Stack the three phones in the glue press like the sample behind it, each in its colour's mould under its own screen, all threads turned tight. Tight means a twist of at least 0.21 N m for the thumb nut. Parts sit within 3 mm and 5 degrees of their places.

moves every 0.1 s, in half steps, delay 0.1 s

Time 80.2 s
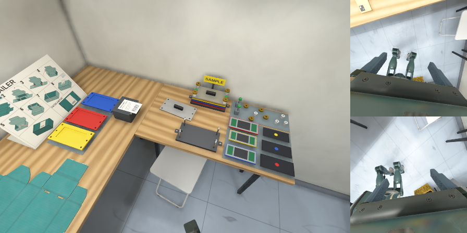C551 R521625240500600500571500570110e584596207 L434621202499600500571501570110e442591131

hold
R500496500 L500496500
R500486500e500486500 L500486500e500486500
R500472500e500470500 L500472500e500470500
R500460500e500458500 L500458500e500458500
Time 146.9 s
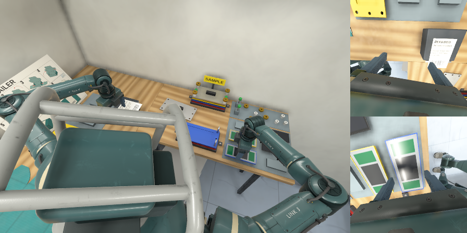C551 R584690352498600499468499405080e603619283 L431663388500600500551500586110e368610346

R498516499
R500510500
hold
hold
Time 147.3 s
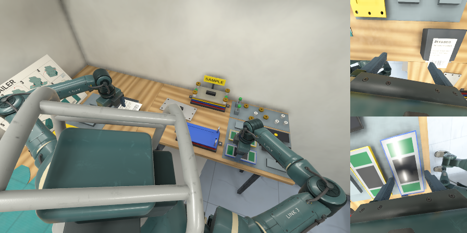C551 R584694352498600500466499406080e603621283 L431663388500600500551500586110e368610346

hold
R500500500500500500486
hold
hold
hold
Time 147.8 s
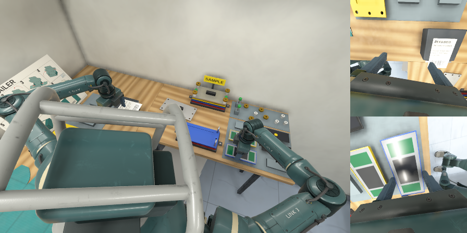C551 R584694352498600500466499406071e603621283 L431663388500600500551500586110e368610346

hold
R500500500500500500495
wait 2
R497474501
R492446503
R478418511
R460408520
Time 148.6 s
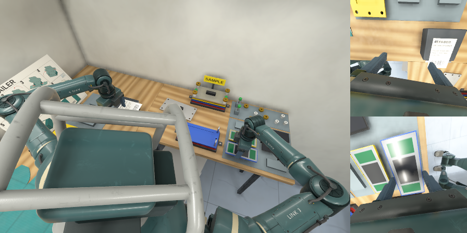C551 R583687352498600500466499406071e604619282 L431663388500600500551500586110e368610346

R442408529
R431420534
R418448541
R406474546
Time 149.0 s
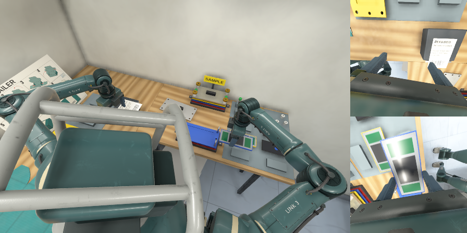C551 R570669359498600500466499406071e600611289 L431663388500600500551500586110e368610346

R400492549
R397496550
R397500550
R401508548
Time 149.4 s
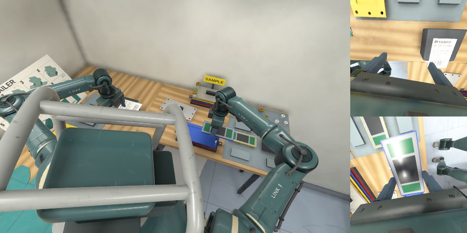C551 R549667370498600499466499406071e589610304 L431663388500600500551500586110e368610346

R418536541
R441562530
R469572516e474530520
R487564507
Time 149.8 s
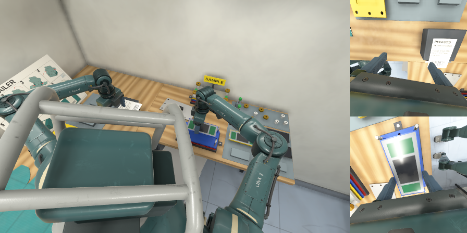C551 R534676377498600499466498406071e576614315 L431663388500600500551500586110e368610346

R497552501
R498544499
R500526500
hold
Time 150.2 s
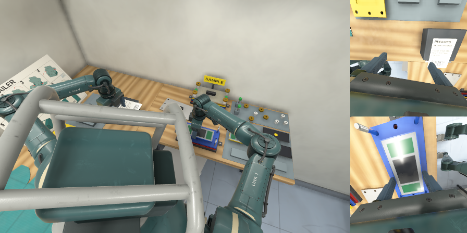C551 R533687378498600499466499406071e574619317 L431663388500600500551500586110e368609346

hold
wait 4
R499500502
R499504502501498498500
R499506502
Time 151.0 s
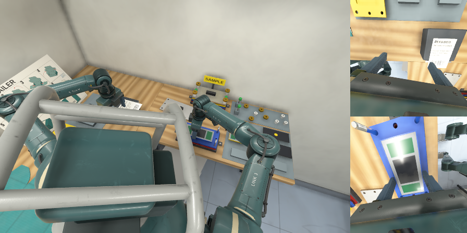C551 R533687378498600499466499406071e574619317 L431663388500600500551500586110e368609346

R500508500
R500508500
R500508500
hold
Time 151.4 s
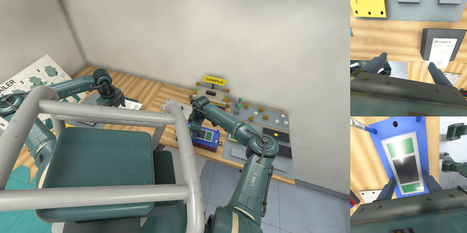C551 R533689378499600500467499406071e573620317 L431663388500600500551500586110e368609346

hold
hold
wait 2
R500500500500502500510
R500500500500500500508
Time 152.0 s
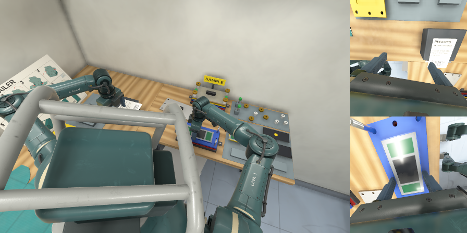C551 R533689378499600500467499406071e573621317 L431663388500600500551500586110e368609346

hold
hold
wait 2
R498482499500500500496
R500462500
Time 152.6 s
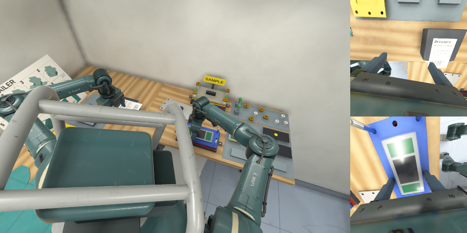C551 R533689378499600500467499406079e573621317 L431663388500600500551500586110e368609346

R500442500501502498500
R501430498
R500424500499500497500
R502426501
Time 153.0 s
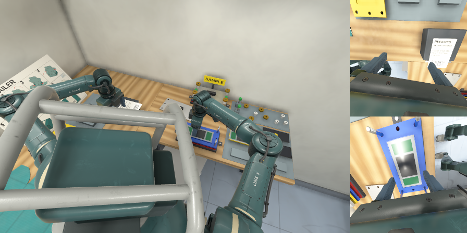C551 R533678378499600500466500406075e574615316 L431663388500600500551500586110e368609346

R500440500
R500456500
R500478500
R500494500
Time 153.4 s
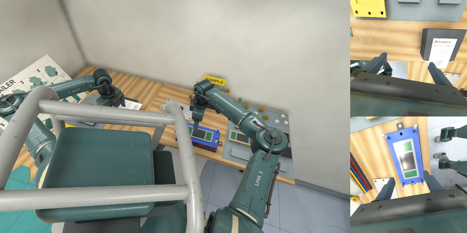C551 R533666378500600500467500406075e573609316 L431663388500600500551500586110e368609346

hold
hold
B500497504
B500491517
B501483533
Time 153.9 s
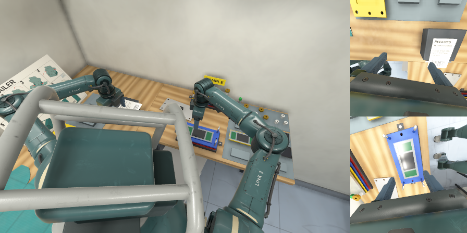C551 R533664378500600500467500406075e573608316 L431663388500600500551500586110e368609346

B502476546
B502472552
B501473551
B501478541
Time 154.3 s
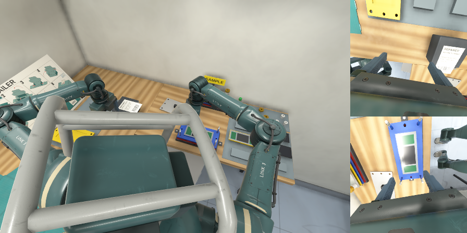C551 R528665381500600500476500403075e575608325 L425663380500600500542500591110e367609330

B501487526
hold
hold
hold
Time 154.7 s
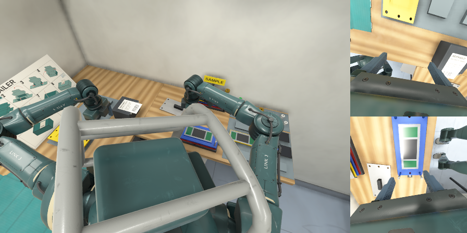C551 R523665383500600500487500401075e575608331 L421663372500600500532500595110e368609318

hold
hold
hold
R523506494 L480510499
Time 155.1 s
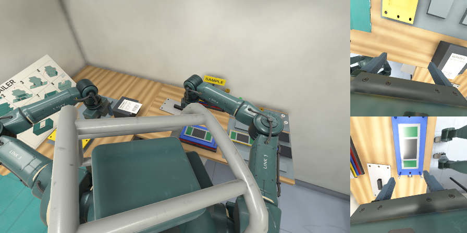C551 R523665383500600500486500401075e575608330 L421663372500600500532500595110e368609318

R550512490500502500500 L458522498
R580518485500504500500 L436536498
R594522484500506500500 L421542500
R602526481500506500500 L412548500
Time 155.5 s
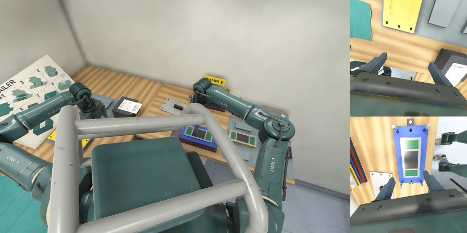C551 R532667381500600500485500401075e583609327 L413668372500600500532500595110e365613314

R606526478500506500500 L411548499
R606524478499504502500 L409548498
R605524480497504501500 L411548499
R605526480498506499500 L412546500500498500500
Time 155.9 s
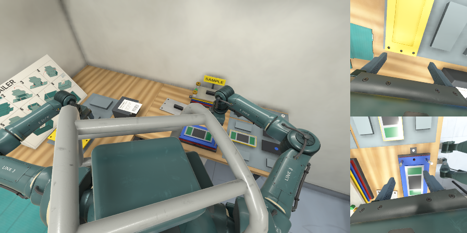C551 R557673376499600500481500402075e599612317 L392679372500600500532500595110e362620304

R606526478498506499500 L420542499
R606526478500506500500 L436534498
R608526479500506500500 L454524498
R606526478e535504450 L477512501
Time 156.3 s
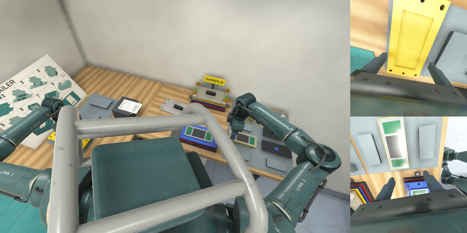C551 R579678371499600500477499403075e610615306 L377687372501600500532500595110e361622299

R605524480498504499500 L493504501e501502498
R605524480500506500500
R606524478500506500500
R606528478500506500500
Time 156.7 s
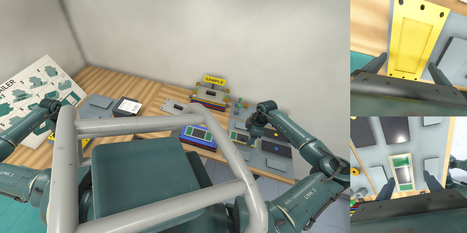C551 R601683366499600500473499404075e616616296 L375688372500600500532500595110e361622298

R603524479500506500500
R601526478497504501500
R596524480497504501500
R575518485500504500500
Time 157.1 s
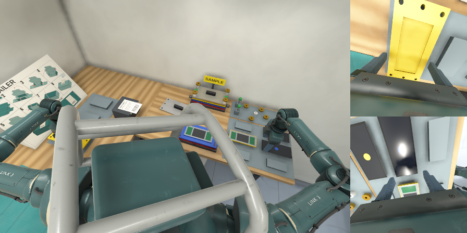C551 R623689362498600499470498405075e619619290 L375688372500600500532500595110e361622298

R553512489
R528506494
hold
hold
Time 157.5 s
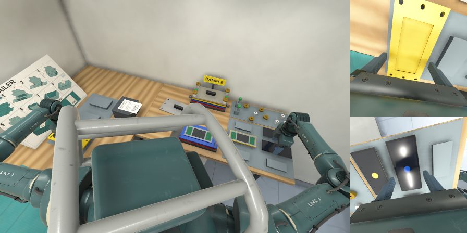C551 R633691360498600500468499405075e620621289 L375688372500600500532500595110e361622298

R500500500
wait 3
R499508502500504500500
R497516501499506502500
R497520501
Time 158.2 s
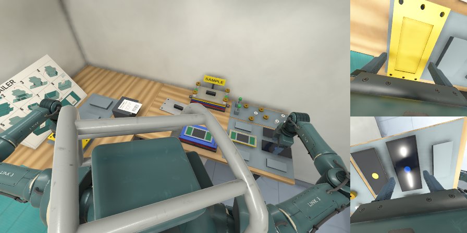C551 R633692360498600500467499405075e620621289 L375688372500600500532500595110e361622298

R499516502500502500500
R500510500
hold
hold
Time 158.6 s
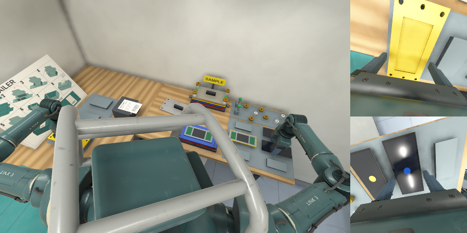C551 R632695360498600499465499406075e619623290 L375688372500600500532500595110e361622298

hold
R500500500500500500488
hold
hold
hold
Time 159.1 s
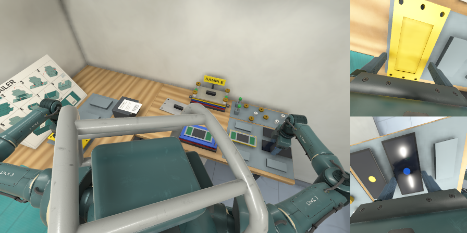C551 R633695360498600499465499406067e619623290 L375688372500600500532500595110e361622298

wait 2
R495476502
R485452503
R460440508
R431446511
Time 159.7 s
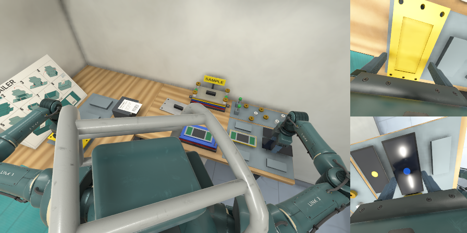C551 R631690360498600499465499406066e620621289 L375688372500600500532500595110e361622298

R410454517500500500500
R402462519
R400466520
R399468517500500500500e485484528
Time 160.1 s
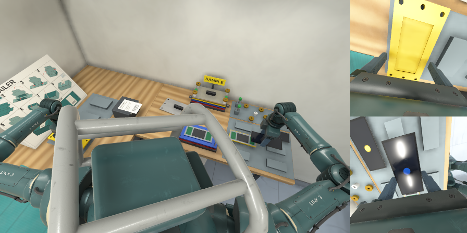C551 R614680364498600499466499406066e619617290 L375688372500600500532500595110e361622298

R399468517e483480529
R399468517e479480536 Le499500497
R400468518500500500500
R398468519
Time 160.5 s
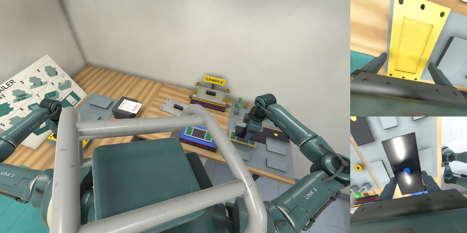C551 R590673368498600499466498406066e615614297 L375688372500600500532500595110e361623298

R396476518
R395482520
R395492520
R393498519502500501500
